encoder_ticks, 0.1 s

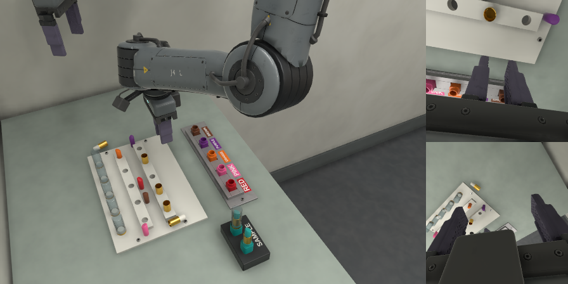R joints 28 -14 -26 69 2 -99 27, 534 22 264, 0 0 -100, 0 -100 0, 94. L joints 4 19 -38 87 -58 -69 -54, 309 115 74, -1 0 -100, 52 -85 0, 25. Torso joints 677. Base. Camera 108 760 668, 9 -72 -69, -99 -11 -1
2363,1888,1757,2829,2074,916,2352,94,2093,2260,1621,3034,1390,1262,1431,25,677,0,0,2048

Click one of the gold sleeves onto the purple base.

2363,1888,1757,2830,2074,915,2352,94,2116,2272,1672,3000,1357,1286,1401,25,676,0,0,2048
